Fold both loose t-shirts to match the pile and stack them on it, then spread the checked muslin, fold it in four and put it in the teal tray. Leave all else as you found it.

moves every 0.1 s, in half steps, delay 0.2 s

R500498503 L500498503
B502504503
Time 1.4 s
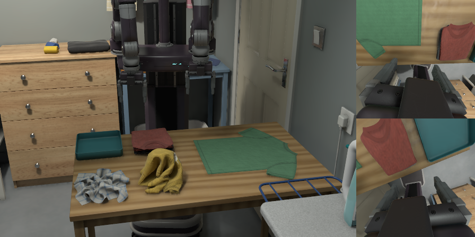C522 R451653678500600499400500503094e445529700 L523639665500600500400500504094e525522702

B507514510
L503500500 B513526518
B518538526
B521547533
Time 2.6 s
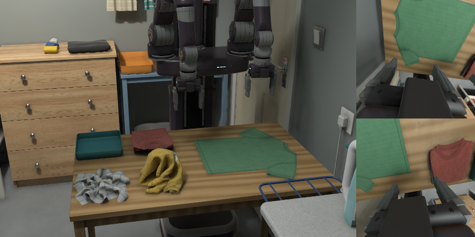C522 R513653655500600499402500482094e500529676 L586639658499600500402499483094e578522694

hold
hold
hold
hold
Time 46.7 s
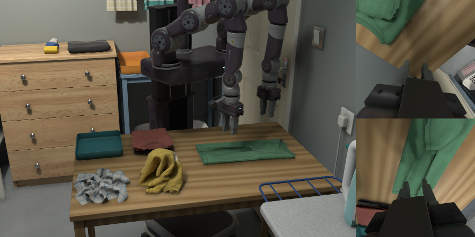C522 R553672637501600500564500423034e548545640 L599672682500600500436500577034e598545683

R483500483500486500500 L475500489500488500500
R478500476500482500500 L466500485500484500500
R475500471500478500500 L460498479500480500500
R473500467500474500500 L454498477500476500500
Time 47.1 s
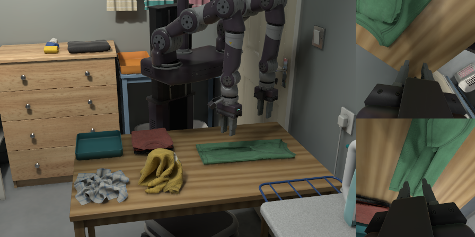C522 R551672634501600500570500429034e546545637 L595672680500600500431500572034e595545681

R471500466500470500500 L448498475500474500500e452500473
R471502466500468500500 L442498472499474502500e448500472
R470502467500468500500 L439498473499472502500e444500476
R472502468498468499500 L439498473500472500500
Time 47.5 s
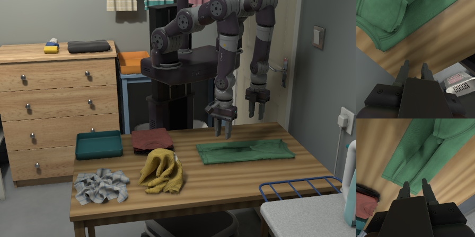C522 R545672626501600501584500445034e540545630 L584672674500600501418500558034e585545675

R476502472498466499500 L439498473500470500500
R478502476499466502500 L439498473499470502500
R479502482499468502500e487504478 L442500472499472502500e470500498
R480504486499472502500 L441500471499474502500e445502491
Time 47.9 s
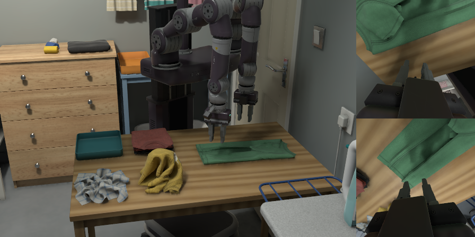C522 R538674619501600501595499469034e534547624 L570672668501600501407500538034e571545671

R482504490497478500500 L436502470498476499500e440504491
R481506492498482499500 L432504472500480500500e442508498
R481506492500484500500e489508483 L429504469500482500500e442512506
R481508495500486500500e493510481 L426506467498482499500e442514504
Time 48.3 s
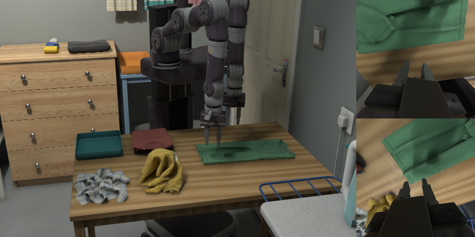C522 R534675616501600500599499488034e531548620 L556672661500600500402500519034e558545670

R485510496500486500500e493512484 L427510465497482500500e445518501
R485512496500486500500e492514488 L430512468499480502500e450522497
R488512495499486502500e493514489 L437514473499480502500e456524497
R491512498499486502500e498516490 L441516477499482502500e461524496
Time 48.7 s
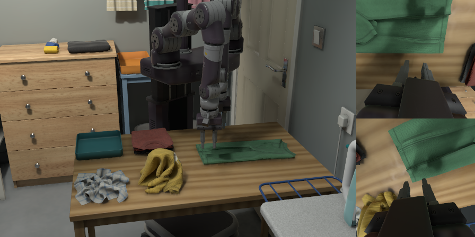C522 R530678614501600500600499500034e528550616 L540674653501600500400501505034e545549670

R494514500500486500500 L450518482499482502500e468526494
R496516502498488499500 L460518485499484502500
R499516502498492499500 L474522491500490500500
R499516502 L481524495
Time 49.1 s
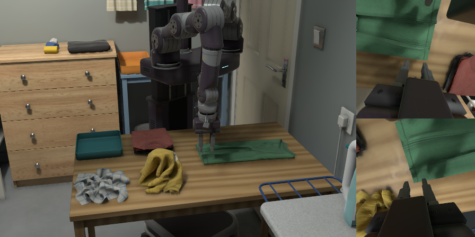C522 R528681613500600500599500510034e527553614 L528678648500600500401500490034e536554670

R500516503 L488526498
R500516503 L492526501499500502500
R500512503 L494520500
R500506503 L497512503
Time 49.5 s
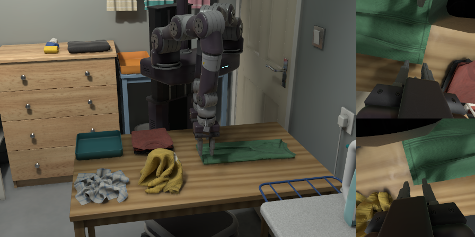C522 R528685613500600500599500513034e527558613 L524684647501600500401501487034e532560668

L499504502
hold
hold
hold
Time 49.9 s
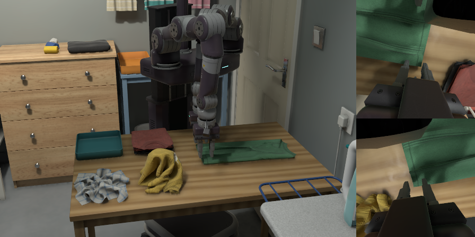C522 R527687613500600500599500513034e528560612 L523687647500600500401500487034e531563668

hold
hold
R502498504 L502500504
hold
L502498504
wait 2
R501504498 L500504500
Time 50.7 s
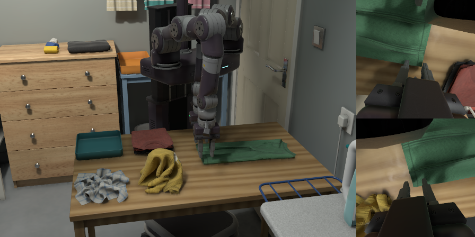C522 R528687613500600500599500513034e528560612 L523687647500600500401500487034e532563668

R503510497 L498510499
R501514496 L497514497
R501516496 L497516497
R503514497 L497516497
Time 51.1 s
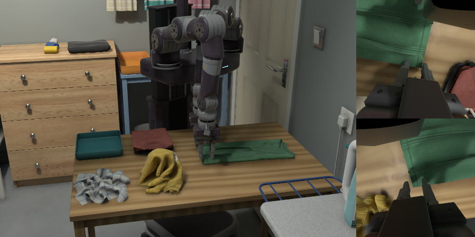C522 R528689612500600500599500513034e528561612 L523689646500600500401500487034e532565667

R501510498502498501500 L496512499
R500506500
L500500503
R500498503
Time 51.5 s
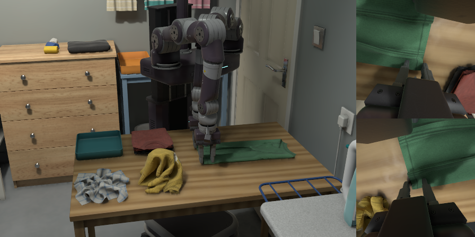C522 R528692611500600501599500514034e528564611 L522692646500600500401500487034e531568667

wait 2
R500500503 L502500501
R500502503 L502502501
R500504503 L500504503
R500504503 L499504502
R499504502 L499504502
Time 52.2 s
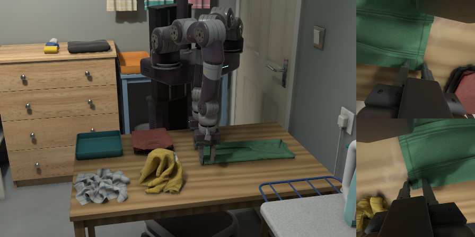C522 R528692611500600501599500514034e528565611 L523692646500600500401500487034e531569667

L500504503
R502502501 L500504503
R502504501
hold
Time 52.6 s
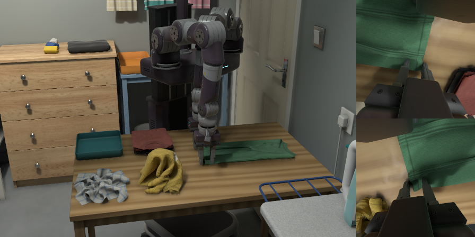C522 R528693611500600501599500514034e528566610 L522693645500600500401500487035e531570666

hold
L500504503
hold
hold
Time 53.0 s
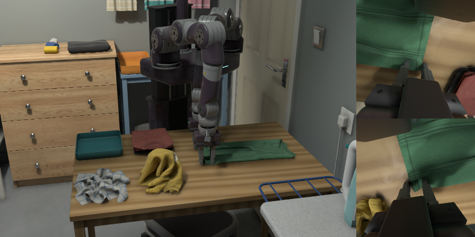C522 R528693611500600501599500514034e528566610 L522693645500600500401500487035e531570666

R503502503499500502496 L503504503502500501494
R507502504 L507504504
R509504502497500500492 L509504505500500500495
R506502502 L509504505
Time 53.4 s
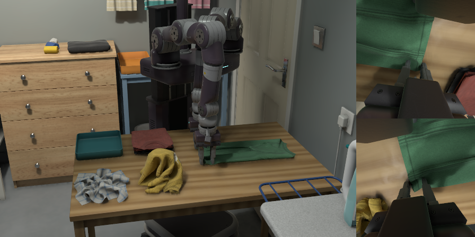C522 R529693611500600501599500514030e528566610 L523693645500600500401500487029e531570666

R506502502500500500494 L506504505500500500497
R506504502 L506504505
R506504502499500502496 L507504504502500501494
R506502502
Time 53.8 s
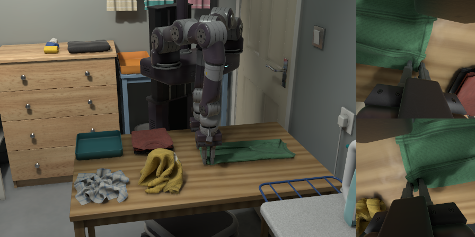C522 R530693611500600501599500514019e529566611 L524693646501600500401500487021e532570666

R506502502500500500496 L505506504500500500496
R506504502 L506504505
R504504501499500502494 L506504505500500500493
R503504503499500502494 L505504504500500500494
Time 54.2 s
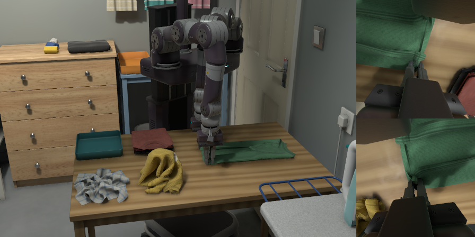C522 R531693612500600501599500514012e530566611 L525693646500600500401500487013e532570666

L505504504
R502502501
hold
R502504501
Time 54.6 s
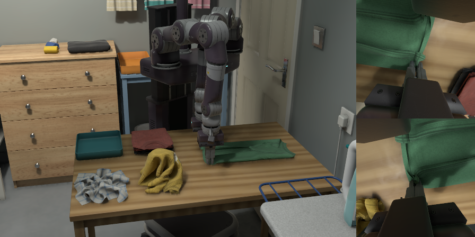C522 R531693612499600500599501514004e531566612 L525693646500600500401500487009e533569666

hold
hold
hold
hold
hold
hold
hold
hold
hold
hold
L502506504
hold
L502504504
R500504503
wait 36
R502498501498502499500 L502498504502498501500
R503492503 L502492504
R503484503 L503484503
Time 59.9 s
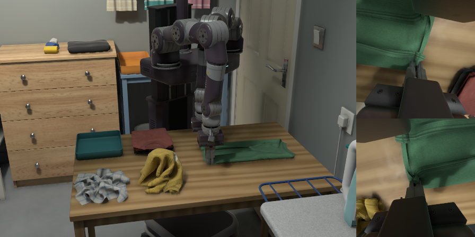C522 R531693612499600500599500514004e531566612 L525693646500600500401500488009e533569666

R505476504 L505476504
R507470504 L509470505
R512466505 L515468504
R519464505 L520466504
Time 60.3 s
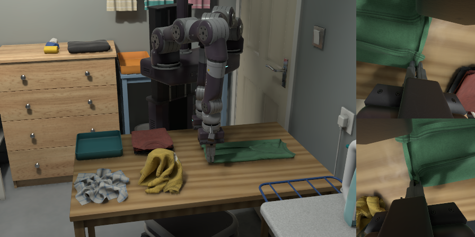C522 R532690612500600500599500513004e531563613 L526690646500600500401500487009e534566666

R525464505 L525464505
R529464506 L530464507
R532464506 L535466508
R537466505 L539468509
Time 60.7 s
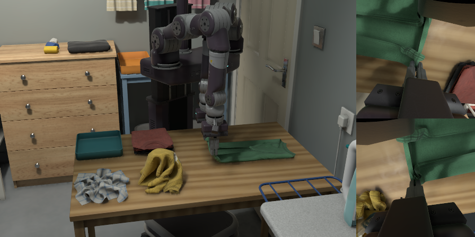C522 R536683612500600500599500513004e532556617 L530682646500600500401500487009e537559667

R542470506 L543470508
R546472507 L546472507
R550472508 L549474510
R555474507 L553476511
